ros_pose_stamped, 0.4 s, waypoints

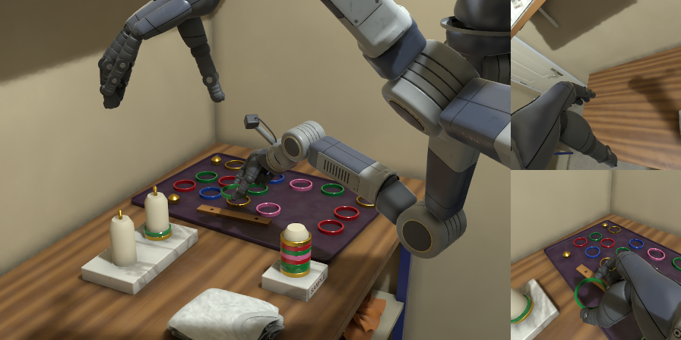R 445 -606 120, 61 -2 -79, -3 -100 0, 37, tips 15 10 124, 15 79 125, 6 44 65, -10 41 59, -21 41 53. L 513 -39 507, 0 0 -100, -100 0 0, 96, tips 15 12 123, 21 -106 124, 4 -106 125, -13 -107 122, -28 -104 102. Base. Camera 418 681 721, -1 -92 -40, -100 1 -1
right_pose: {position: {x: 0.4449, y: -0.6059, z: 0.1196}, orientation: {x: 0.946, y: -0.013, z: 0.323, w: 0.005}}
right_gripper: {position: 0.0367}
right_thumb: {thumb_x: 0.0151, thumb_y: 0.0099, thumb_z: 0.1243}
right_index: {index_x: 0.0152, index_y: 0.0793, index_z: 0.1252}
right_middle: {middle_x: 0.0060, middle_y: 0.0439, middle_z: 0.0652}
right_ring: {ring_x: -0.0095, ring_y: 0.0414, ring_z: 0.0586}
right_little: {little_x: -0.0214, little_y: 0.0407, little_z: 0.0532}
left_pose: {position: {x: 0.5132, y: -0.0386, z: 0.5075}, orientation: {x: -0.707, y: 0.707, z: 0.002, w: 0.000}}
left_gripper: {position: 0.0960}
left_thumb: {thumb_x: 0.0151, thumb_y: 0.0120, thumb_z: 0.1231}
left_index: {index_x: 0.0211, index_y: -0.1057, index_z: 0.1242}
left_middle: {middle_x: 0.0040, middle_y: -0.1062, middle_z: 0.1253}
left_ring: {ring_x: -0.0125, ring_y: -0.1069, ring_z: 0.1215}
left_little: {little_x: -0.0281, little_y: -0.1044, little_z: 0.1022}
base: {forward: 0.0000, left: 0.0000, turn_left: 0.000}

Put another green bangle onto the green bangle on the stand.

right_pose: {position: {x: 0.5298, y: -0.5721, z: 0.1625}, orientation: {x: 0.946, y: -0.010, z: 0.324, w: 0.004}}
right_gripper: {position: 0.0220}
right_thumb: {thumb_x: 0.0154, thumb_y: 0.0174, thumb_z: 0.1241}
right_index: {index_x: 0.0150, index_y: 0.0724, index_z: 0.1251}
right_middle: {middle_x: 0.0060, middle_y: 0.0439, middle_z: 0.0651}
right_ring: {ring_x: -0.0096, ring_y: 0.0415, ring_z: 0.0585}
right_little: {little_x: -0.0211, little_y: 0.0407, little_z: 0.0531}
left_pose: {position: {x: 0.5129, y: -0.0388, z: 0.5080}, orientation: {x: -0.707, y: 0.707, z: 0.001, w: 0.000}}
base: {forward: 0.0003, left: -0.0001, turn_left: 0.000}
